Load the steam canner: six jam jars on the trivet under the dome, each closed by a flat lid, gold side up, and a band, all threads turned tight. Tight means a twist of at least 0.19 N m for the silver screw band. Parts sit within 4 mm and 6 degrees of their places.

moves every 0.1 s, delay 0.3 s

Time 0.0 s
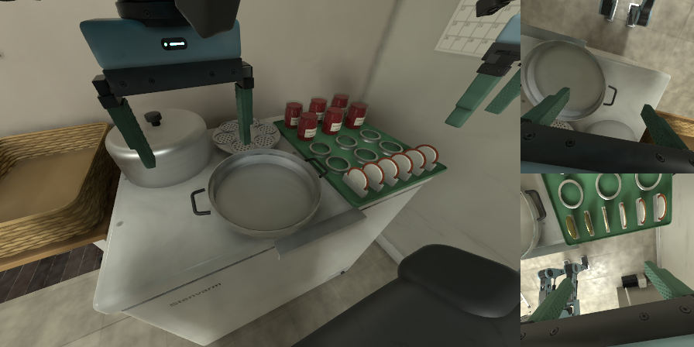C542 R589536325500600499591500541110e629495260 L479535300500600500409500459110e420501256

hold
R500498500 L500498500
R500492500e505501504 L500492499e500503505
R500485499e508498506 L501484499e501501507
R501479500e506492505 L501479500e503494506
R500475500500500500500e503487504 L500475500e505490504
R500475499e502485503 L500475500501500500500e504488502
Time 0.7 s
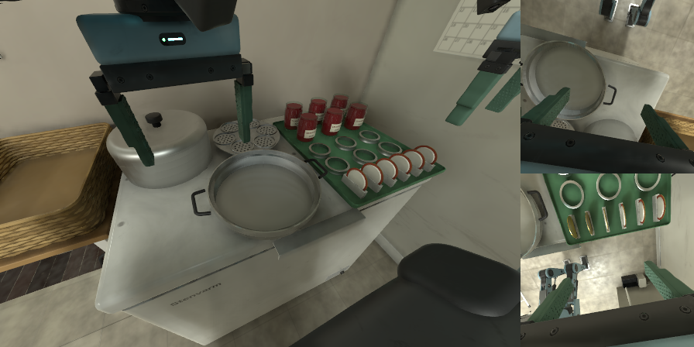C542 R589535325500600499591500541110e630497262 L479534301500600500409500459110e420504259

R500478499e502485502 L500479499e503486501
R500482500e503486502 L500482499e502486500
R500482500501500500500e503485501 L500482500e503485500
R500480500e502483501 L500479501e504484500
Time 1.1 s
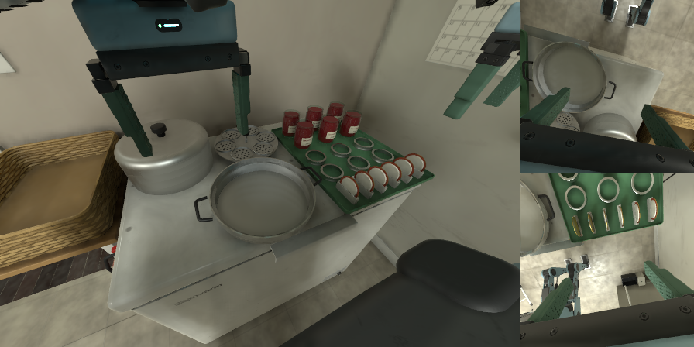C542 R588533327500600500591500541110e630500266 L478532302500600501409500459110e421508262

R500480500e501482501 L500479500e504484500
R500480500e501482501 L500480499e504484499
R500482500e501483501 L500483500e503484499
R500483500e502483502 L500484501e503485499
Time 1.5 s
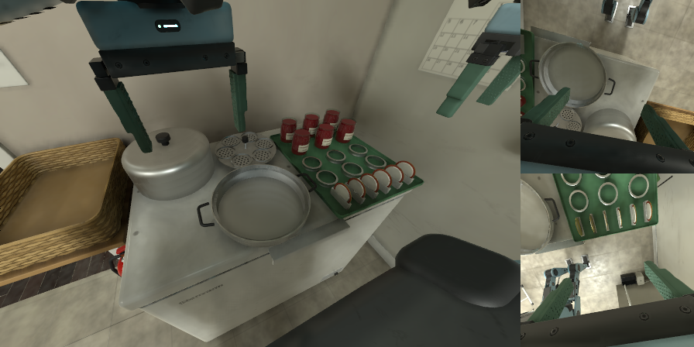C542 R587533330500600501591500541110e630502269 L477532305500600501409500459110e421510264

R500484501e502482502 L500484501e503485499
R500488501499500500500e503483503 L500488501e502487499
R499495501e502491504 L499496501499500500500e501496501
R499500502e500499503 L499501501
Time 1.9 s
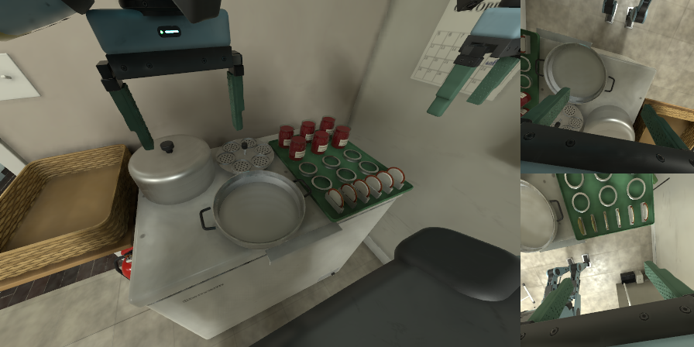C542 R586535333500600500591500541110e629503273 L476534308500600501409500459110e421513267

R500502501
hold
hold
hold
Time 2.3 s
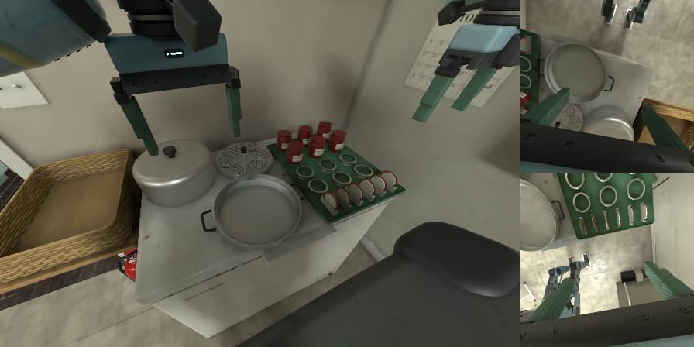C542 R585538335500600499591500541110e629505276 L475537310500600499409500459110e420516268

B500499500
B502495501
B504489503
B505484505
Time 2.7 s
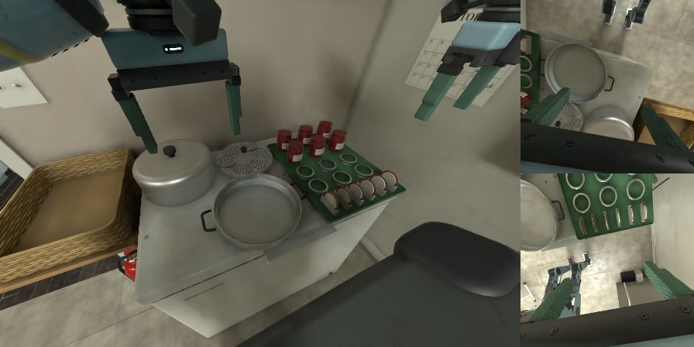C542 R585538335500600500591500541110e629505276 L475537310500600500409500459110e420516269

B507480506
B508475507
B509472507
B510469508
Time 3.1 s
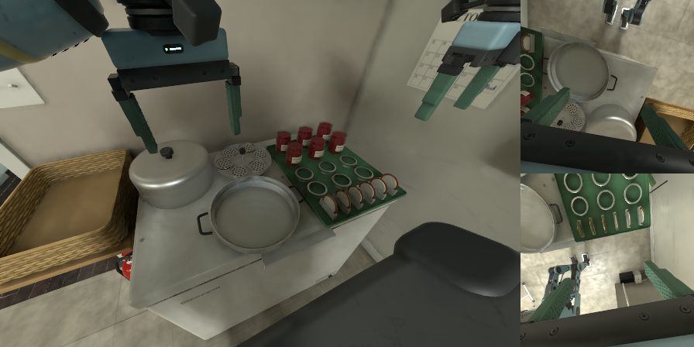C542 R585538335500600500591500541110e629505276 L475537310500600500409500459110e420516269

B511467509
B512465510
B513464510
B512464510
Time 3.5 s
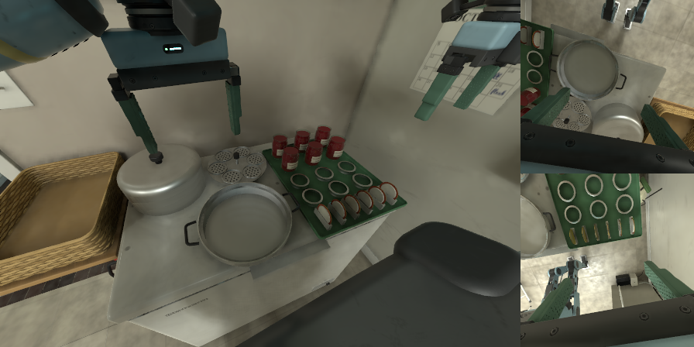C542 R585538335500600500591500541110e629505276 L475537310500600500409500459110e420516269

B511465510
B511467509
B511470508
B510472507
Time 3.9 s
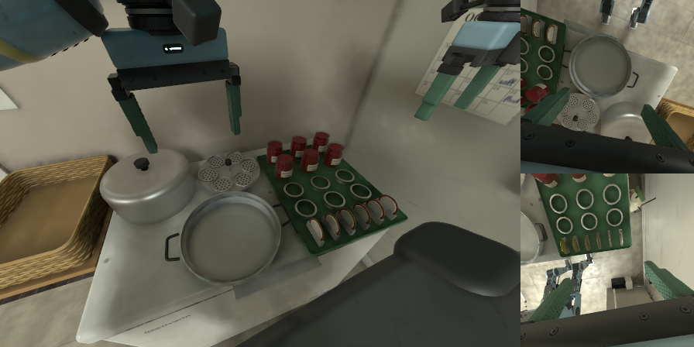C542 R585538335500600499591500541110e628505275 L475537310500600500409500459110e420516268

B508476507
B506480506
B505484504
B504489503
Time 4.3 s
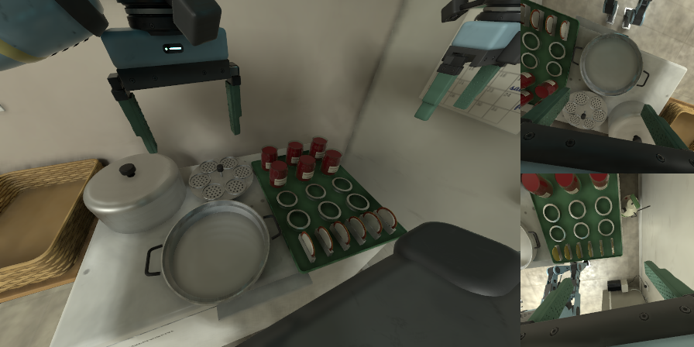C542 R585538335500600499591500541110e628505275 L475537310500600500409500459110e420516268

B502495502
hold
hold
hold
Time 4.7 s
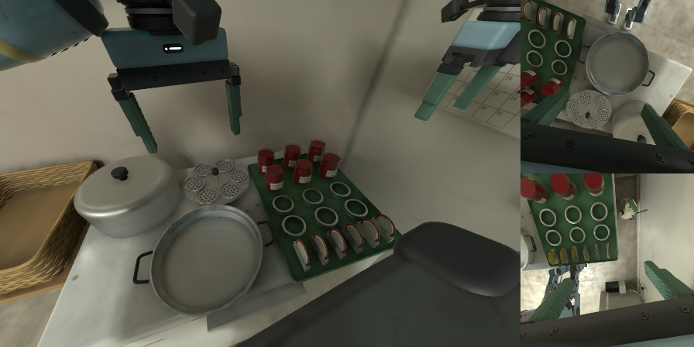C542 R585538335500600499591500541110e628505275 L475537310500600500409500459110e420516268

hold
hold
hold
hold
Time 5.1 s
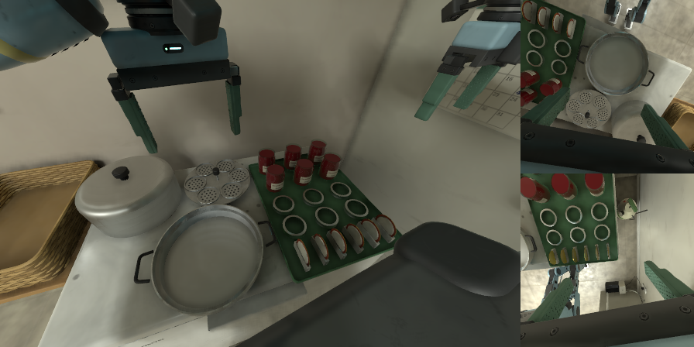C542 R585538335500600500591500541110e629505276 L475537310500600500409500459110e420516269

L497503508499496500460e502496499
L494508518498490499460e503492498
L489514531497480498460e507489498
L485519542495470496471e515488500
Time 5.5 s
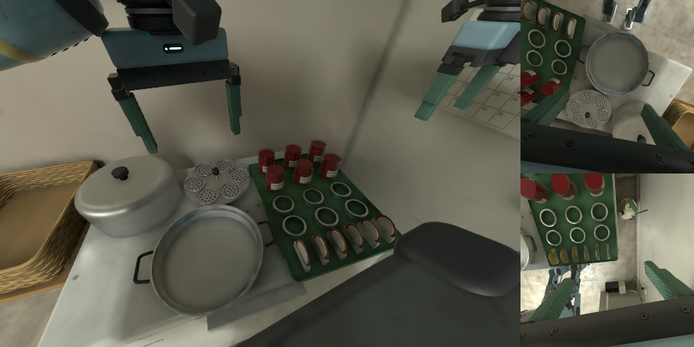C542 R585538335500600500591500541110e629505276 L474537312500600499410500457102e421515268

L485522546495462494500e520498506
L487523545496457493500e519512510
L489526540497455492500e513518512
L490527536498454491500
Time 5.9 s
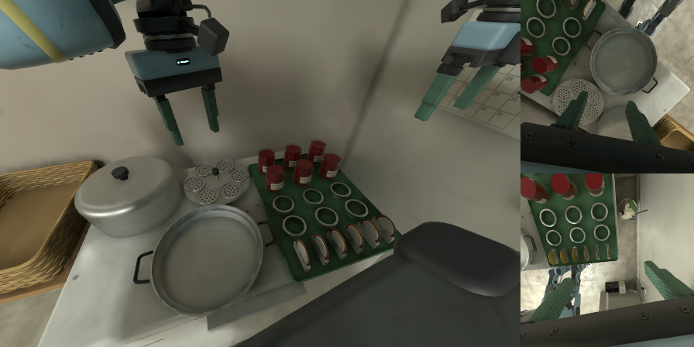C542 R585538335500600500591500541110e629505276 L469545328508599494436500423059e426512269

L491530532499454491500
L493533530500455491500
L493535529503455490500
L493538527505455491500
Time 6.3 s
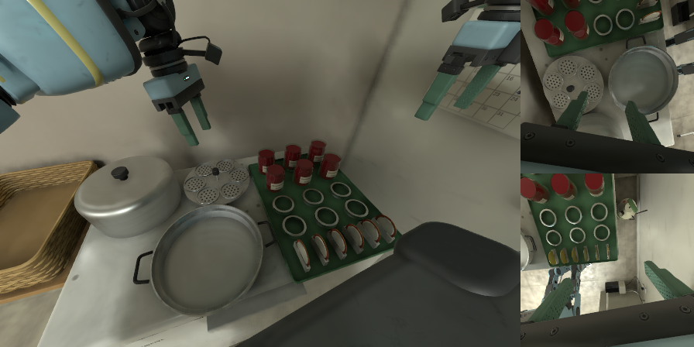C542 R585538335500600500591500541110e629505276 L464557344523597500500500400059e429521273

L492543525506455492500
L493547524507457492500
L493550522507460493500
L493550520507465495500
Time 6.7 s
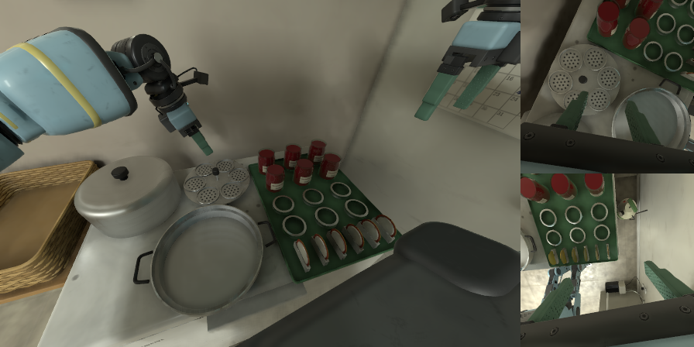C542 R585538335500600500591500541110e629505276 L461574357528593524564501423059e419529272

L494539515505476498500
L497524509503487499500
L499511504
L500504501500499500500
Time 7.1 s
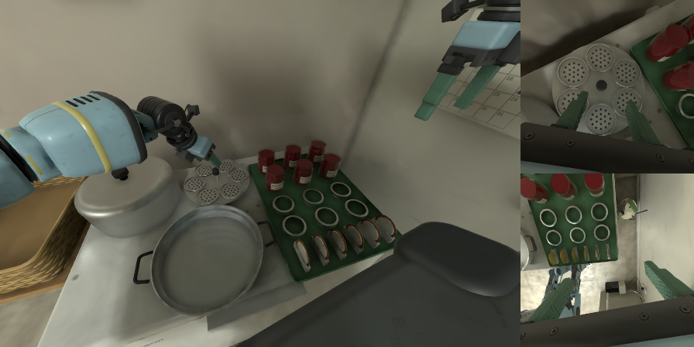C542 R585538335500600500591500541110e629505276 L457594365517588544593500464059e416536272

hold
hold
L501509505
L502518509
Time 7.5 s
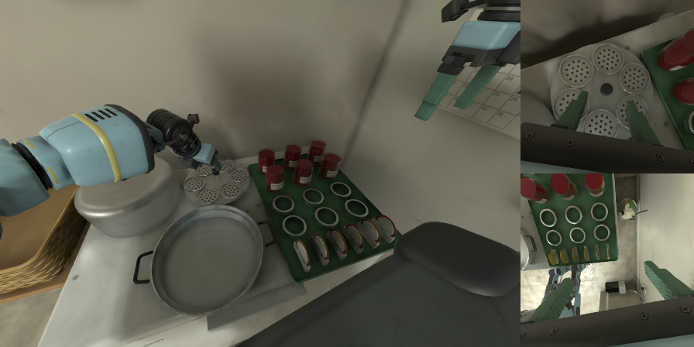C542 R585538335500600500591500541110e629505276 L457597366515588545595500469059e417537273

L503523511
L503521511
L503518509
L502514508
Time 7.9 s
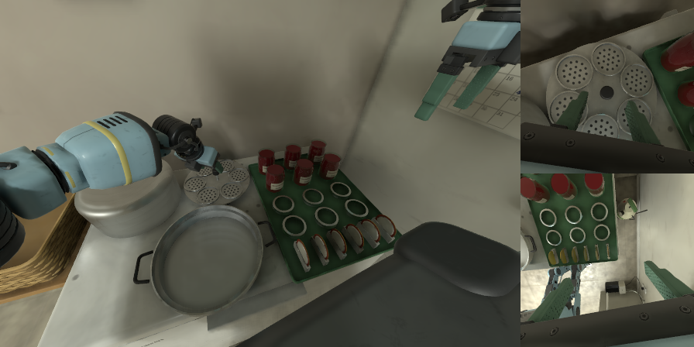C542 R585538335500600500591500541110e629505276 L457604370515588545595500469059e421542275

L502508504
L501502501
hold
L499500500501499500460
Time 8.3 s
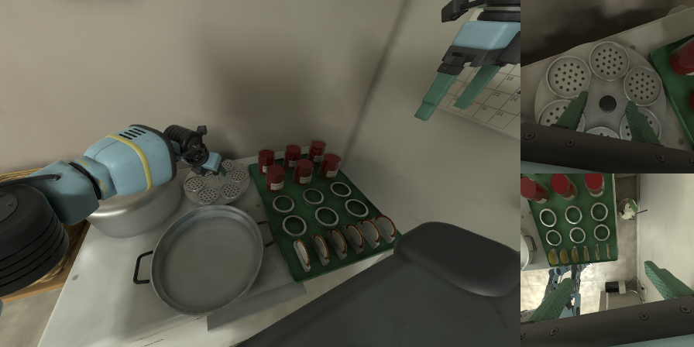C542 R585538335500600500591500541110e629505276 L459610373515588545595500469059e427548276

L500500500501499500460
L500500500500500500460
L500500500500500500460
L500500500500500500500
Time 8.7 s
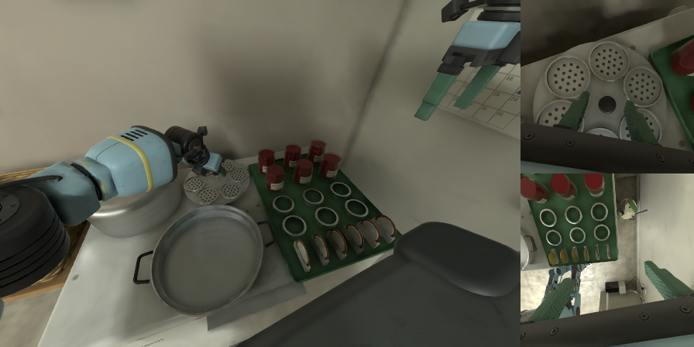C542 R585538335500600500591500541110e629505276 L458610373515588546595500470040e426548276

hold
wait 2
L500490500
L501478499
L503464493
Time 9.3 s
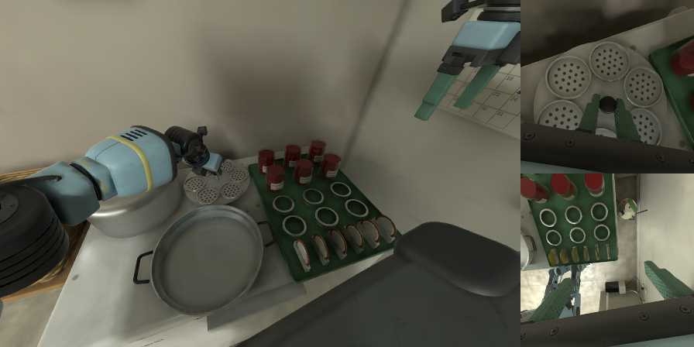C542 R585538335500600500591500541110e629505276 L458610373515588546595500469023e426548276

L506457484
L510462472
L514474461
L516487454
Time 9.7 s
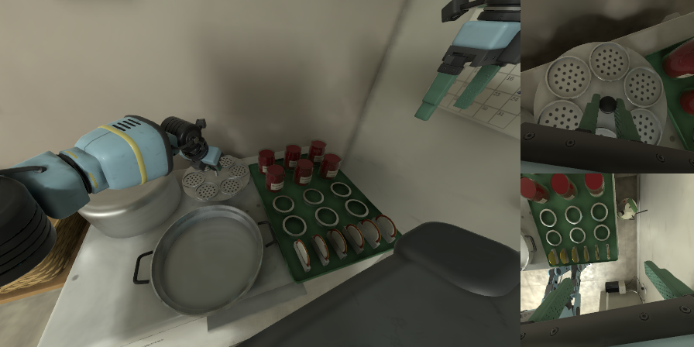C542 R585538335500600499591500541110e629505275 L459599371515588546595500469023e422538274

L516494451
L513498449
L509498448499501499500
L504499447e482480482
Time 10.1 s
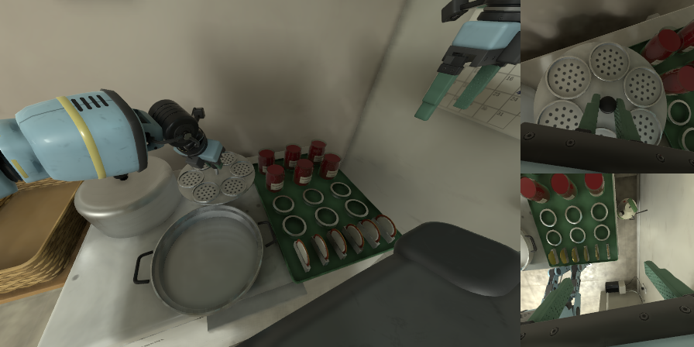C542 R585538335500600499591500541110e629505276 L466589353514587546595501470023e411525268

L500499447e482482481
L497499447e480487480
L494502449e481489480
L493508452
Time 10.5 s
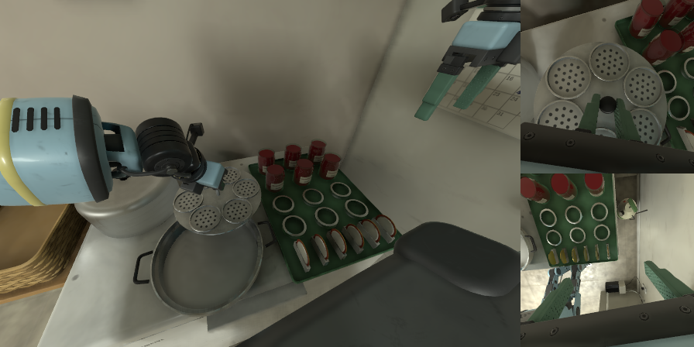C542 R585538335500600499591500541110e629505276 L469589330515588546595500469023e402517259

L495513459
L497518476
L499518492
L500511499
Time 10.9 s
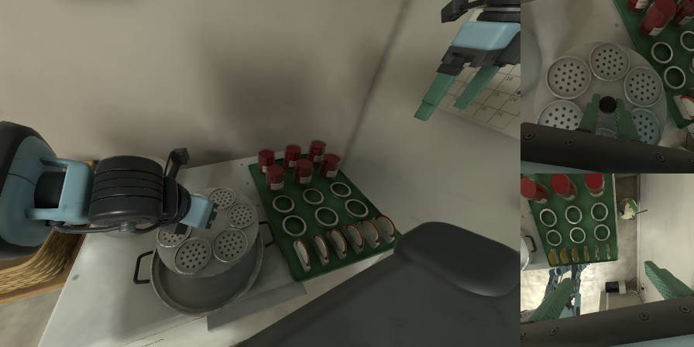C542 R585538335500600500591500541110e629505276 L467591309515587546595500469023e394515252

hold
L500500500
hold
L500500500
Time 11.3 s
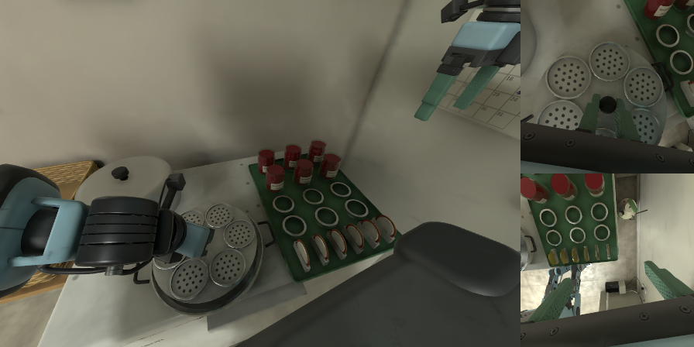C542 R585538335500600499591500541110e629505276 L466597305515588546595500469023e393518253

L500505500
L500512500e502505504
L500517500
L501519499
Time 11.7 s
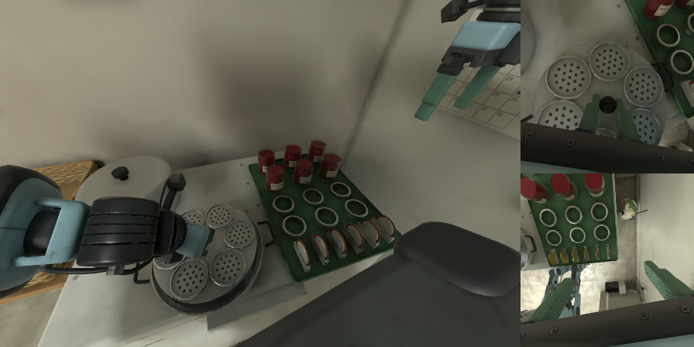C542 R585538335500600500591500541110e629505276 L466597305515588546595500469023e393519253

L500518499
L500515500
L500511500
L500507499e501503502
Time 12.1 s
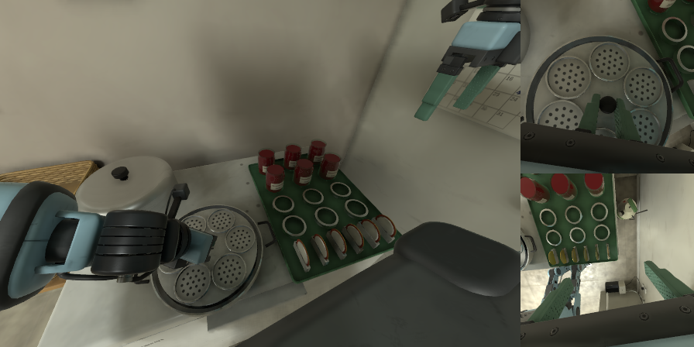C542 R585538335500600500591500541110e629505276 L467605305515588546595500469023e394524256

L500503500
hold
hold
hold
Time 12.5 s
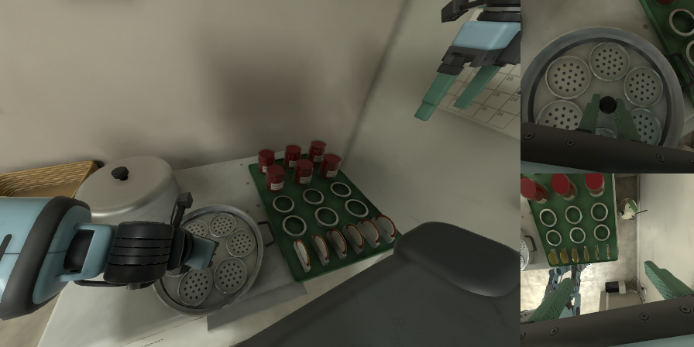C542 R585538335500600500591500541110e629505276 L467609305515587546595500469023e394526257

L500500500500500500500
hold
hold
hold
L500499500
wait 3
R504508497501497501470e506505494 L500500500500500500535
R509517494503493501500e512512486 L500499500
R512526492505488503500e516517478 L500495499
R513533491507484504500e517517470 L500490499
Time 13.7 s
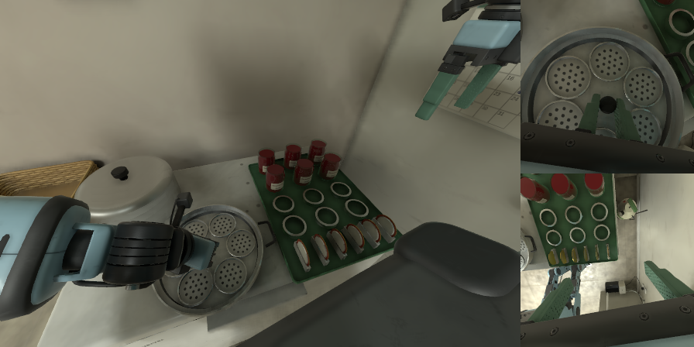C542 R585538335500600500591500542110e630506275 L467609305515588546595500469023e394526257

R512536491508481505500e514510464 L500484500
R509538492509476507500e510505461 L498478500499500500500
R507539494509472509500e506503462 L495474501
R505542494509468512500e507512471 L485470503498500501500
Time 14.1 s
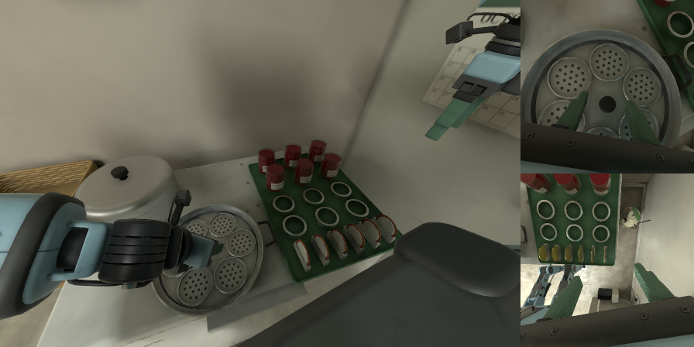C542 R590550331494599508580500560080e636512262 L466606305515588546595500469058e394523255

R503545494508465515500e511526481 L472466506497499502500
R502549494507463516500 L462466509496499502500
R501554493505463517500 L455472510494500502500
R500555493503464517500 L450477511493500502500
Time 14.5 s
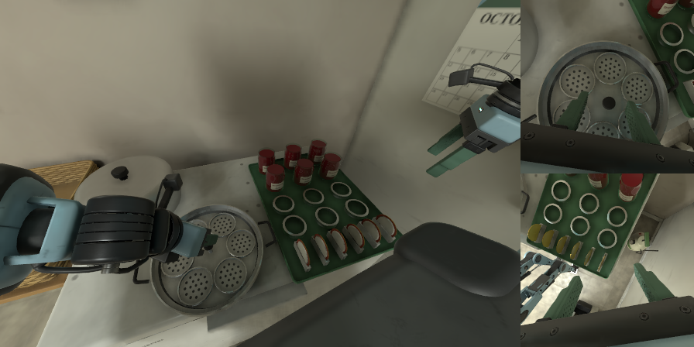C542 R593568328472595514546501589080e640518249 L462593306514589544595500469058e391513248

R501556493500467515500e504530527 L446484511492500503500
R502551493499474511500e501525529 L443490511492500503500
R502537495499483507500 L442493512492500503500
R501521496499491503500 L442494511493500503500
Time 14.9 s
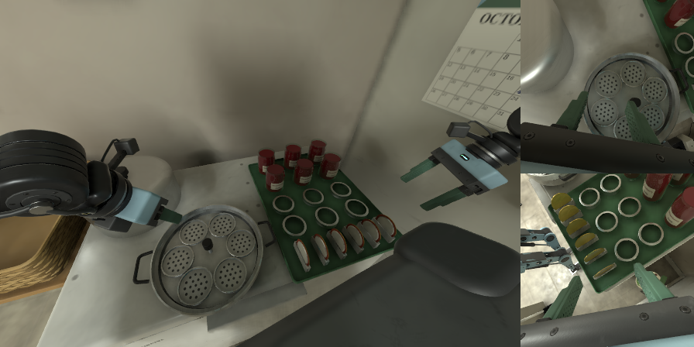C542 R593592325444583496493500600080e643533256 L441581310511593536595500470058e382512236

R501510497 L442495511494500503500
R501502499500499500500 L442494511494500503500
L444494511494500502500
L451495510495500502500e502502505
